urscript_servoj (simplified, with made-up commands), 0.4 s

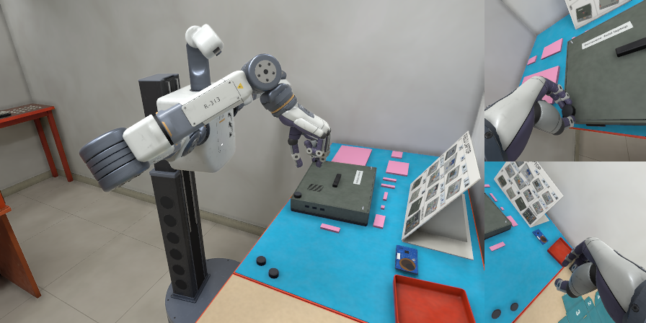R joints 148 77 -117 117 97 -79 29, 459 -340 337, 0 0 -100, 98 18 0, 15, tips 15 25 125, 15 68 125, 6 43 74, -10 41 66, -22 39 60. L joints 106 71 -123 137 42 -74 95, 437 286 69, -1 1 -100, -95 -30 1, 20, tips 16 -28 125, 24 -63 125, 6 -63 126, -9 -40 60, -21 -39 54. Torso joints 633. Base. Camera 520 -978 628, -30 86 -41, 95 30 -5
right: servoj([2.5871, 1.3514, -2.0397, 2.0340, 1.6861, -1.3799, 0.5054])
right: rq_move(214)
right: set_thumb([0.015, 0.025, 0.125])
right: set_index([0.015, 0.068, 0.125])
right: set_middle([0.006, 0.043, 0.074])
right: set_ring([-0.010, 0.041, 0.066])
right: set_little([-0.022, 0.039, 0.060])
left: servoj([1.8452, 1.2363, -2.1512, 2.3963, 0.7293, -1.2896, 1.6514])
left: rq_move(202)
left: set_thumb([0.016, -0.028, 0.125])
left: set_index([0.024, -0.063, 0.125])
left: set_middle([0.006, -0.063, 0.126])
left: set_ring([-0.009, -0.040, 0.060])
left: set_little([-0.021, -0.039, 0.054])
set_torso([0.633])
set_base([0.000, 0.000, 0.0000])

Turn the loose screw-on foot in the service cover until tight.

right: servoj([2.5858, 1.3495, -2.0407, 2.0316, 1.6854, -1.3791, 0.5042])
right: rq_move(215)
right: set_thumb([0.015, 0.026, 0.125])
right: set_middle([0.006, 0.043, 0.075])
right: set_little([-0.021, 0.039, 0.060])
left: servoj([1.8924, 1.4472, -2.1717, 2.2924, 1.0258, -0.7768, 0.6503])
left: rq_move(241)
left: set_thumb([0.016, -0.047, 0.119])
left: set_index([0.023, -0.056, 0.123])
left: set_middle([0.006, -0.055, 0.122])
left: set_ring([-0.010, -0.041, 0.057])
left: set_little([-0.021, -0.040, 0.052])
set_base([0.000, 0.000, -0.0001])
